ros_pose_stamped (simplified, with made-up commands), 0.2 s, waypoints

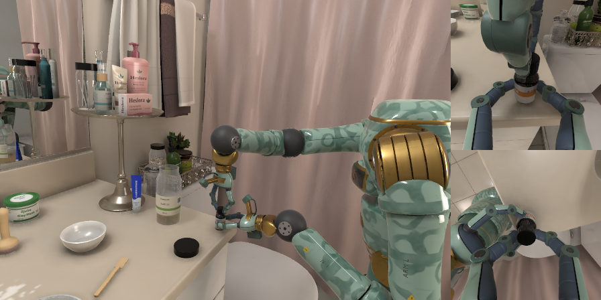R 392 144 55, 0 -2 -100, 96 -27 1, 13, tips 0 -12 96, 0 12 96. L 387 143 25, 96 -7 -26, -8 -100 0, 18, tips 0 15 96, 0 -14 96. Camera 126 686 359, 43 -87 -25, -89 -46 7
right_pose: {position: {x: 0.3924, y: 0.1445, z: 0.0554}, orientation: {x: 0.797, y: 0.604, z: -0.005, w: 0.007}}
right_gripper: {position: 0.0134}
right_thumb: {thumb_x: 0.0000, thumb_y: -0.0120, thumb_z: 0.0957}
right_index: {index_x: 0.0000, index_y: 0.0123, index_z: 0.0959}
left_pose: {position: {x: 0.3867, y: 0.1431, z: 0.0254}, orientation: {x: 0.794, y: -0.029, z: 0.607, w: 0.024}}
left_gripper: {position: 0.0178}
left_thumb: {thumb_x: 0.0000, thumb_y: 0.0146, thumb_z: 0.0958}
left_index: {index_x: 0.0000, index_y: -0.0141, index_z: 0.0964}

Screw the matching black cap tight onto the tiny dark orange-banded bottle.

right_pose: {position: {x: 0.3925, y: 0.1448, z: 0.0549}, orientation: {x: 0.834, y: 0.551, z: -0.002, w: 0.008}}
right_gripper: {position: 0.0000}
right_thumb: {thumb_x: 0.0000, thumb_y: -0.0070, thumb_z: 0.0937}
right_index: {index_x: 0.0000, index_y: 0.0043, index_z: 0.0929}
left_pose: {position: {x: 0.3869, y: 0.1430, z: 0.0252}, orientation: {x: 0.792, y: -0.024, z: 0.610, w: 0.021}}
left_gripper: {position: 0.0033}
left_thumb: {thumb_x: 0.0000, thumb_y: 0.0096, thumb_z: 0.0948}
left_index: {index_x: 0.0000, index_y: -0.0061, index_z: 0.0944}
